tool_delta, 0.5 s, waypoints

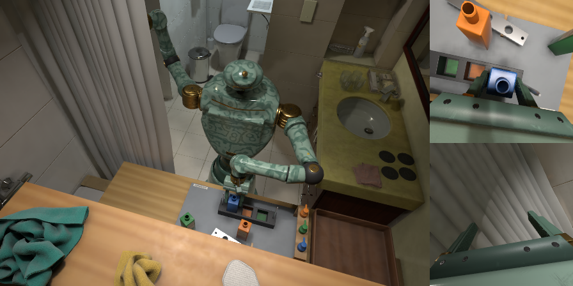R -401 539 1093, -70 -14 -70, -70 35 63, 110. L 107 1098 576, -9 93 -36, -96 1 27, 57. Base. Camera 1213, 1 76 65, 100 -2 0

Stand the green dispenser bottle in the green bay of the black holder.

R500500500 L500500484500500500497
